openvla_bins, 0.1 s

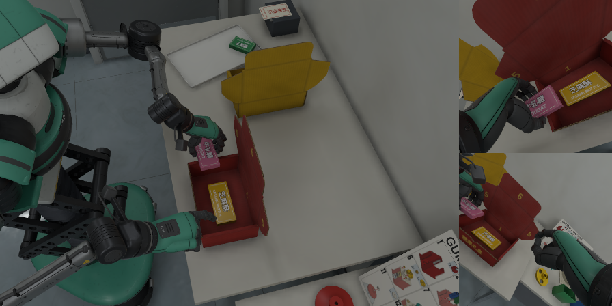R -87 182 849, 18 46 87, 90 -44 4, 0, tips 32 78 95, 29 110 121, 5 40 64, -10 37 59, -22 38 55. L -68 -4 1120, -7 58 81, -95 20 -23, 50, tips 15 -16 124, 21 -80 125, 4 -80 125, -13 -81 121, -27 -77 109. Base. Camera 1842, 0 -54 -84

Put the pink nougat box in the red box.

128 128 128 128 128 128 0 128 128 128 128 128 128 128 128 128 128 128 128 128 128 128 135 144 120 129 132 130 92 128 128 128 128 128 128 128 128 128 128 128 128 128 128 128 128 128 128
